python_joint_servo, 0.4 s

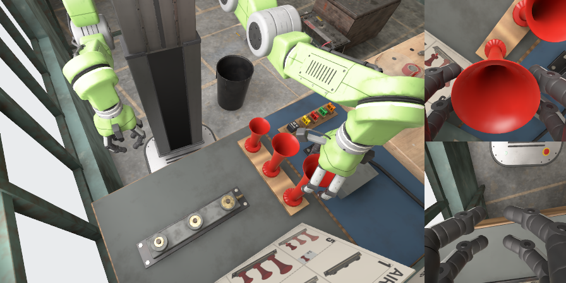R joints 0 -47 39 125 108 162 18, 261 -197 122, 0 0 -100, 0 100 0, 17, tips 18 -17 146, 18 17 146, -18 16 146, -18 -16 146. L joints 1 0 74 39 120 148 76, 549 203 203, 0 0 -100, -72 69 0, 70, tips 18 42 147, 18 -44 147, -18 -44 147, -18 44 147. Torso joints 828. Base. Camera 658 -114 715, -46 20 -86, 36 93 3
right.servo_j([-0.001, -0.814, 0.685, 2.180, 1.882, 2.822, 0.314])
right.gripper.move(0.017)
right.move_thumb(0.018, -0.017, 0.146)
right.move_index(0.018, 0.017, 0.146)
right.move_middle(-0.018, 0.016, 0.146)
right.move_ring(-0.018, -0.016, 0.146)
left.servo_j([0.012, 0.003, 1.288, 0.674, 2.095, 2.580, 1.320])
left.gripper.move(0.070)
left.move_thumb(0.018, 0.042, 0.147)
left.move_index(0.018, -0.044, 0.147)
left.move_middle(-0.018, -0.044, 0.147)
left.move_ring(-0.018, 0.044, 0.147)
torso.move(0.828)
base.move(0.000, 0.000, 0.000)

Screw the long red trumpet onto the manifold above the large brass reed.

right.servo_j([-0.001, -0.819, 0.691, 2.178, 1.880, 2.826, 0.311])
right.move_thumb(0.018, -0.016, 0.147)
left.servo_j([0.012, -0.007, 1.212, 0.737, 2.143, 2.520, 1.368])
left.gripper.move(0.040)
left.move_thumb(0.018, 0.027, 0.147)
left.move_index(0.018, -0.025, 0.147)
left.move_middle(-0.018, -0.025, 0.147)
left.move_ring(-0.018, 0.025, 0.147)
